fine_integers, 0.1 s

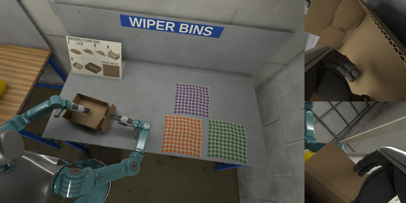R 474 -259 903, 10 85 -52, 7 51 86, 78, tips 16 1 125, 21 94 125, 5 93 125. L 505 10 840, 24 5 -97, -11 99 2, 39, tips 15 -20 124, 21 -74 125, 4 -74 125. Base. Camera 140 -542 1978, 44 5 -90, 21 -98 5
47404,-25904,90282,1645,26848,15123,7757,1565,84,12455,2107,9381,12542,458,9301,12539,50550,1034,84004,-1625,28909,533,3897,1459,-1966,12435,2082,-7358,12539,390,-7366,12524,0,0,0

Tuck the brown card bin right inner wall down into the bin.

47479,-25704,90214,1650,26846,15120,7125,1565,884,12555,2106,8881,12642,458,8901,12539,50582,1384,83328,-1628,28938,738,3830,1472,-1963,12436,2094,-7094,12524,393,-7387,12530,1,7,2
